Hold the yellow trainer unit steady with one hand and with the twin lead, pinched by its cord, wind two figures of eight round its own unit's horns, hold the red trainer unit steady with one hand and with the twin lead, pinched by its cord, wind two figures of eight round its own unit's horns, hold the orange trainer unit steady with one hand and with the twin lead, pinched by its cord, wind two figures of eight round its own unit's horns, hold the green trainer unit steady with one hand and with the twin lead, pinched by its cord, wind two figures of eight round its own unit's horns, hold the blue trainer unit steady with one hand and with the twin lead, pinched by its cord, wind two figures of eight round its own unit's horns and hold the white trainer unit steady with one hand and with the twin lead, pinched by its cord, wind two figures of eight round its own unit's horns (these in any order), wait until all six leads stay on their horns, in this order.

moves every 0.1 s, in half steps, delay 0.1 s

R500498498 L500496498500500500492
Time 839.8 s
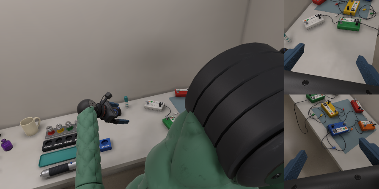C533 R656647446435562544519457588110e716655306 L460661453559559555548528417110e457654302

R487490511498500498500 L514496505507508513500
R466480533495502491500 L533496515517522532483
R451472549491502487500 L546494523524532545500
R448470553491502487500 L548494525525536549492
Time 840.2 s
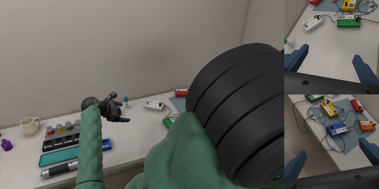C533 R651644451438565543518458589110e717656312 L465661455555563554535541416093e456653304

R449470551491502489500 L548496523525536549500
R447468549491502487497 L548494521523538549492
R447466549491502487500 L546494519521540548500
R449468549491504487496 L546492521519540546491
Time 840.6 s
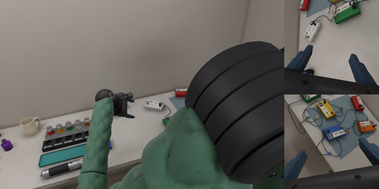C533 R642640461444573539516463591110e717656336 L473661460547571552499560420077e452650308

R447468549491504487500 L546494523519542546500
R447468549491502487500 L544494523517542546492
R449470549491502487500 L542494522516542544500
R447468549491502487500 L544494523513544546491
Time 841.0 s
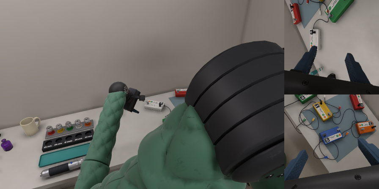C533 R629633474453581535515469594106e712654360 L484660466536579550450561439060e448645315

R449468549491504489500 L542494522512544543500
R449468549493504489497 L542492522510546543492
R447468549493502487500 L542492522509548545500
R447468549491502487500 L542492524507548545492
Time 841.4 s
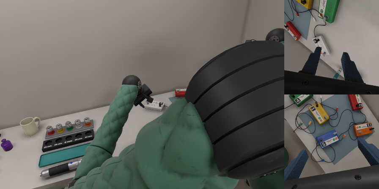C533 R618627485461587530514473595103e703650381 L493659471525585547417543466043e444640325

R447468549491504487500 L542492524506548543500
R447470549493502487500 L542492524504548541493
R449472549493500487500 L542492524502550542500
R451476549495498487500e453454582 L542494526500550542500
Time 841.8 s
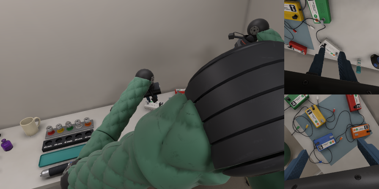C533 R608622495469592526514478596103e691644401 L501659476515588544402519496028e443633338

R457486548499494488500e475450572 L542498526498550540500
R465496549505486490500e480456556 L544502527498550540500
R471508547507480491500 L542506524496550540500
R473514546509474491500 L542510524494550540497
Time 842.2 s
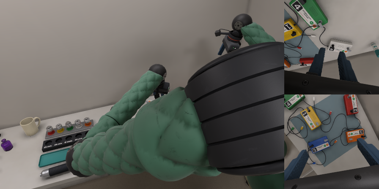C533 R598620508477594523505477597103e685635415 L511660483502592540408486537028e444626352

R473518546511472491500 L542512526492552537500
R475520548513472491500 L539512528490552537497
R473520548513472491500 L541512528488552537500
R473520548511472491500 L543512529486550537500
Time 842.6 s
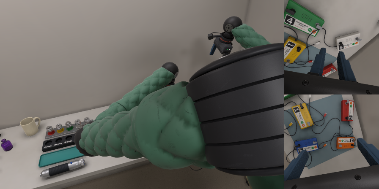C533 R593624517479594525486472595103e683630421 L518662488491593537431468565025e448619366

R473518548511472489500 L543512529486550535500
R475520546511472489500 L543512529484552535500
R475518546511472489500e475470532 L541512528482552534500
R473520546511472489500e470470533 L543510529480552534500
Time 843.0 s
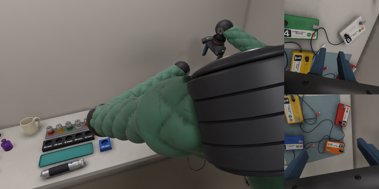C533 R587630529481594528462466586103e679625426 L529667496478592532476463590025e456612380

R473518548511472489500 L543510529478550534500
R473520546511472489500 L545512529476550534500
R473516546509474489500 L546512527477548532500
R474516542509476489500 L544512525477546528500
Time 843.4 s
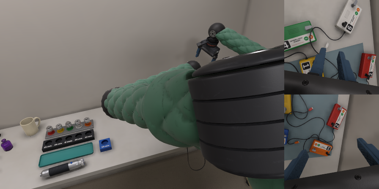C533 R582635540483593531442465574103e675620432 L538670503466590528519478596025e468604395

R476514538509478491500 L538508524477540524500
R483512532507480493500 L532506519480534522500
R488506521505486494500 L521504510486524515500
L510500503
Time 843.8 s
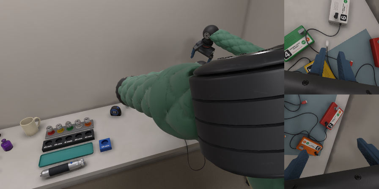C533 R578639548484593533429466562103e670616436 L546673508457587524547498588025e481598405

hold
hold
R498496496 L498496496500500500500
hold
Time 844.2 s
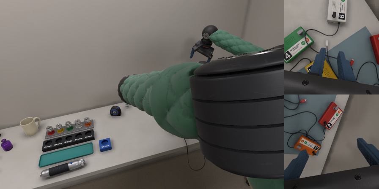C533 R578639549484593534428466561103e669615437 L547673508457587524549500587025e483598406

hold
R496494496
hold
hold
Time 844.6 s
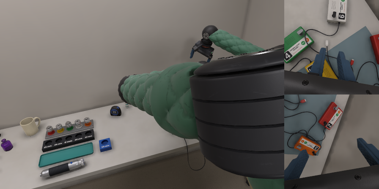C533 R578639549484593533429466561103e669615436 L547673508457587524549500587025e483597406

hold
R498498496 L498498498
R500506496e485502509 L498506498e517506510
R500520498e485516509 L498522498e517522510
R498536498e483532508 L498538498e517542506
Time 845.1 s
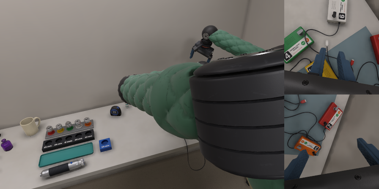C533 R578639548484593534429466561103e669616437 L547673508457587524549500587025e483598406

R496550498e481542504 L500550496e520552504
R498550498e481544504 L498550498e520552504
R498546496e481544504 L498546496e520552504
R498540496e481540504 L498540496e518548504
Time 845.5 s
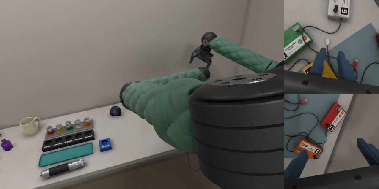C533 R578650549484593533429466561103e669624436 L547684508457587524549500587025e483606406

R498534496e483536506 L500534496e517542506
R498536496e483538506 L498538498e517546506
R498536498e481538506 L498536498e517546506
R498530498e481534508 L498530498e516542506
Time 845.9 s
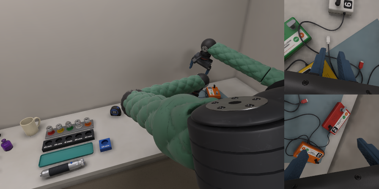C533 R578659548484593534429466561103e669633436 L547692508457587524549500587025e483615406

R498514498e483522508 L500514498e513528507
hold
R500494496
L498496496
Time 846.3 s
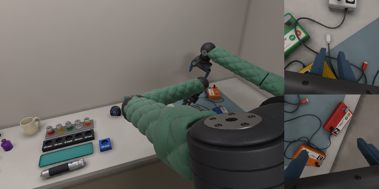C533 R578663549484593534429466561103e669639437 L547697508457587524549500587025e483621406

hold
L498500498
L490524501
L479556506500498500500
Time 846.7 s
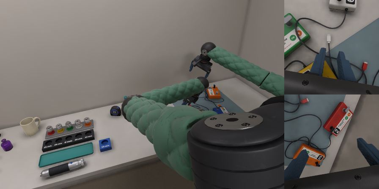C533 R578663548484593534429466561103e669639437 L547697508457587524549500587025e483621406

L475568506
L481558504
L492536501
L498512498
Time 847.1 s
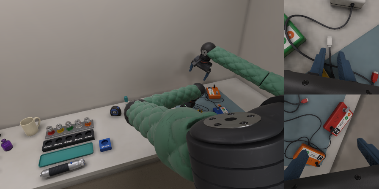C533 R578663549484593533429466561103e669639437 L543708510457587524548500588025e485626405

hold
hold
hold
hold
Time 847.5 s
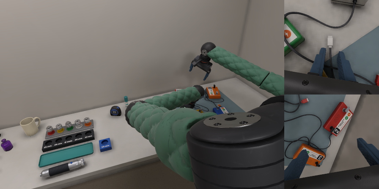C533 R578663548484593534429466561103e669639437 L543712510457587524548500587025e486627404

hold
R498496498 L498494496
hold
hold
hold
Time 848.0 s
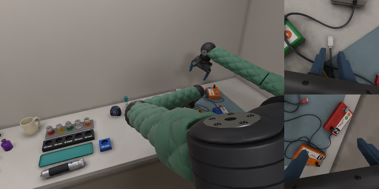C533 R578663549484593533429466561103e669639437 L542711510457587524548500587025e486627404

hold
L500500498
L500504498
L498506498
L498506498
L498496496
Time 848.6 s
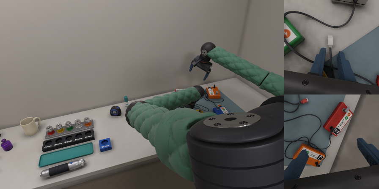C533 R578663549484593534429466561103e669639437 L543712510457587524548500587025e486627404

hold
hold
hold
hold
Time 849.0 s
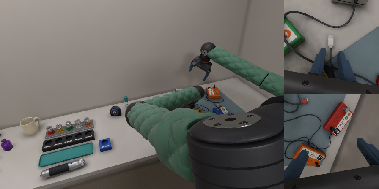C533 R578663549484593533429466561103e669639437 L542712509457587524548500587025e486627404

hold
L498496498500500500475
hold
hold
hold
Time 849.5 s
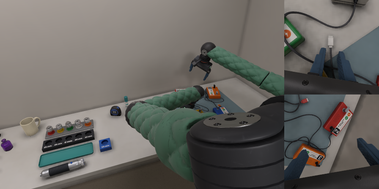C533 R578663549484593534429466561103e669639437 L542712510457587524548500587017e486627404

hold
L498478498
L500452498
R498496496500498500500 L498424498502502500500
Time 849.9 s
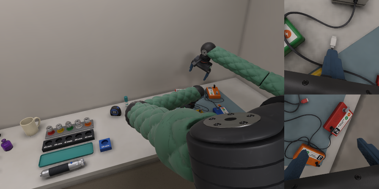C533 R578663549484593533429466561103e669639437 L542711509457587524549500587000e485627404

R500496496500494498500 L496408496500504500500
R500496496500488496500 L490394495500506500500
R500496496503482494500 L487392493498510498500
R500496496503476494500 L483394490498514498500e463450504
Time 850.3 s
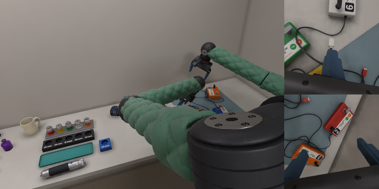C533 R578663548484593533425467558103e670638437 L542693509457587525551500586000e479619405

R500496496503472494500 L479392490498516498500e461446504
R502496496503470492500 L479390490498516498500
R502496496503470492500 L479392490498516496500
R502494496503470492500 L479390490498516496500
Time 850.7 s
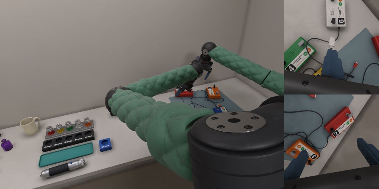C533 R578663548482593531414470541103e672637438 L538671508462588529560500580000e467608405

R500496496503468492500 L477390488498516498500
R500496496503468492500 L479392488498516498500
R500496496501470494500 L479394490498516498500
R500498496503470494500 L477392490498518498500
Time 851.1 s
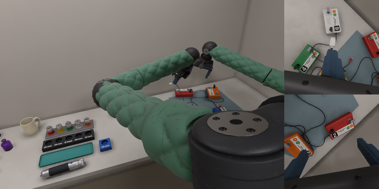C533 R579663548480594529405474520103e674634439 L534648506467589533569499572000e458597402

R498498496505470494500 L479392488500518498500e473448493
R487500493505470494500 L479394488500516498500
R469502489507468495500 L479392490500518498500
R448508483511468495500 L477392492500518498500
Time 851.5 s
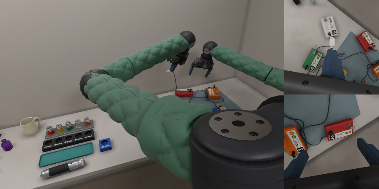C533 R578664547478594526402478498103e675632440 L530626504473589536578498563000e450586400

R434512479513468493500e459496510 L477390492502520498500
R424514474515466493500 L477390492502520498500
R422514474515468495500 L479392492502520498500
R418516474515466495500 L481390492502520498500
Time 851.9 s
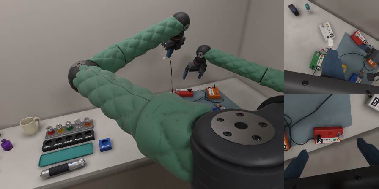C533 R565667544476593529405484473103e670632441 L525604503479589540586497551000e444575396

R422516476515468493500 L479394492504518498500
R418518476515468493500 L481396492504518498500
R416520475515466493500 L483400492504518500500e494458495
R416524479509466493500 L486418495502512500500e498462498
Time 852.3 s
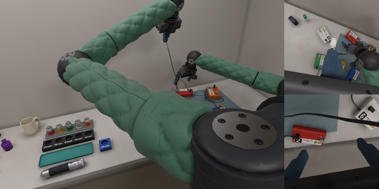C533 R548671539473591532414492449103e661634441 L521582502487588545592495538000e439566393

R411532483505464490500 L492434495502508500500e506474505
R409538487499464490500 L496454498
R409540487497464492500 L500460498
R413540489497466492500 L502466498
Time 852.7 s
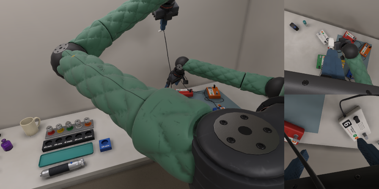C533 R529678536471591528430500429103e646632443 L518568501489588547595494532000e438559392

R411542487497464492500 L504466496
R411540487497464494500 L504466496
R417538487496464496500 L504468496
R445524488498476496500 L504476496
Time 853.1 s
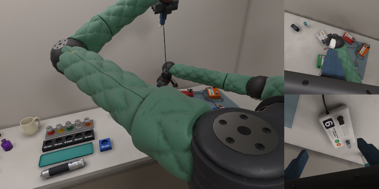C533 R510688535470594517451501413103e624629443 L518562502489588547595494532000e439555392

R479506494
R504494500500500500500
L508496499
hold
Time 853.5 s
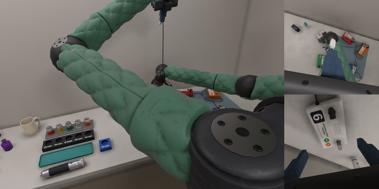C533 R502692534471595513461501408103e614626442 L518559501490588547595494532000e440554393

hold
R500496496 L500498496
hold
L504498496
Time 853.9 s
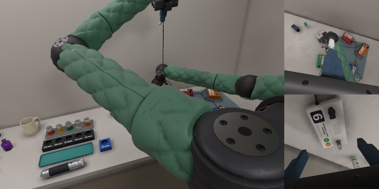C533 R502692534470595513461500408103e614626442 L518559501489588547595494532000e439554392

hold
hold
hold
hold
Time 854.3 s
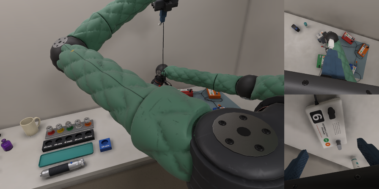C533 R502692534470595513460500408103e614626442 L518559501489588547595494532000e439554393

hold
hold
hold
R504496498
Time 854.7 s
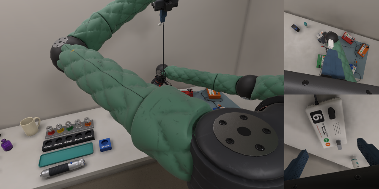C533 R502692534470595513460500408103e614626442 L518559501489588547595494532000e439554393

hold
hold
hold
hold
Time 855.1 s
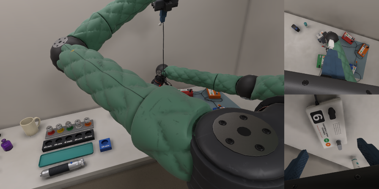C533 R502692534470595513460500408103e614626442 L518559501489588547595494532000e439554393

hold
hold
hold
hold
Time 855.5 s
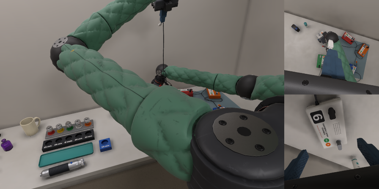C533 R502692534470595513460500408103e614626442 L518559501489588547595494532000e439554393

hold
hold
hold
hold
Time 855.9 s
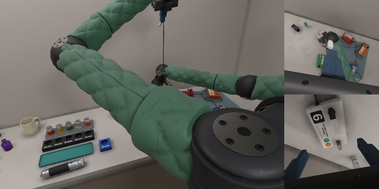C533 R502692534470595513460500408103e614626442 L518559501489588547595494532000e439554393

hold
hold
hold
hold
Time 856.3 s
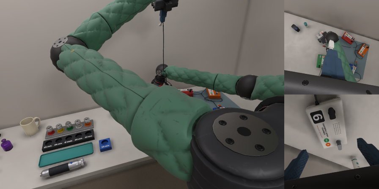C533 R502692534470595513460500408103e614626442 L518559501489588547595494532000e439554393

hold
hold
hold
hold
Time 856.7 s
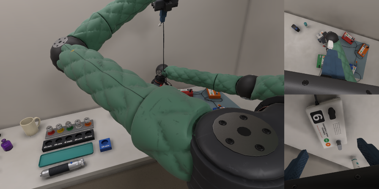C533 R502692534470595513460500408103e614626442 L518559501489588547595494532000e439554393

hold
hold
hold
hold
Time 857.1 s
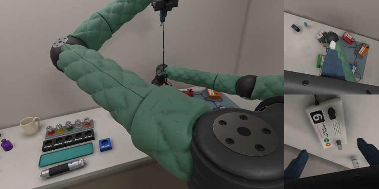C533 R502692534470595513460500408103e614626442 L518559501489588547595494532000e439554393

hold
hold
hold
hold
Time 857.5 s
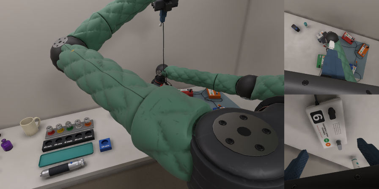C533 R502692534470595513460500408103e614626442 L518559501489588547595494532000e439554393

hold
hold
hold
hold
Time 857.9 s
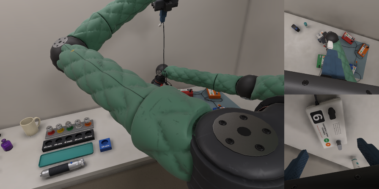C533 R502692534470595513460500408103e614626442 L518559501489588547595494532000e439554393

hold
hold
hold
hold
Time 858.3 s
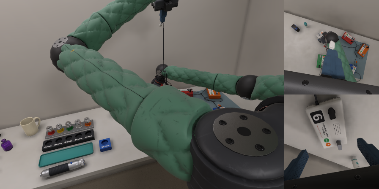C533 R502692534470595513460500408103e614626442 L518559501489588547595494532000e439554393

hold
hold
hold
hold
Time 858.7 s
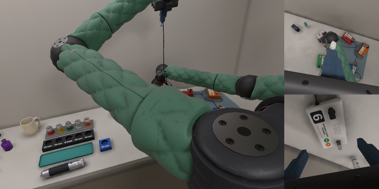C533 R502692534470595513460500408103e614626442 L518559501489588547595494532000e439554393

hold
hold
hold
hold
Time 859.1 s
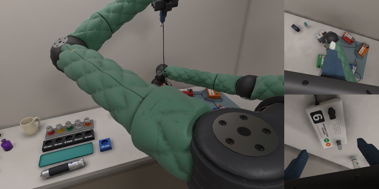C533 R502692534470595513460500408103e614626442 L518559501489588547595494532000e439554393

hold
hold
hold
hold
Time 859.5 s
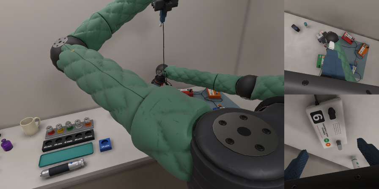C533 R502692534470595513460500408103e614626442 L518559501489588547595494532000e439554393

hold
hold
hold
hold
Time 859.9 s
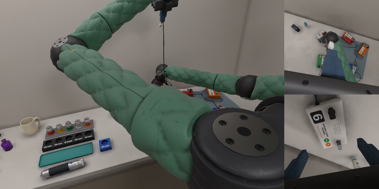C533 R502692534470595513460500408103e614626442 L518559501489588547595494532000e439554393

hold
hold
hold
hold
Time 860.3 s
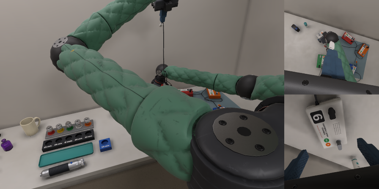C533 R502692534470595513460500408103e614626442 L518559501489588547595494532000e439554393

hold
hold
hold
hold
